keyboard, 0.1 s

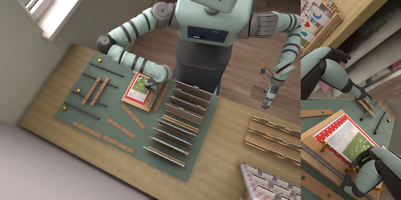R -89 1029 470, 20 96 -19, -85 26 46, 7, tips 15 24 91, 15 51 91, 5 38 54. L 520 1111 430, 0 100 1, 26 -1 96, 81, tips 13 10 103, 18 -89 104, 3 -90 105. Base. Camera 1832, -10 92 37, 99 10 0

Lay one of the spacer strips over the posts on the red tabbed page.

R> x3 thumb 0 -2 0 index 0 2 1
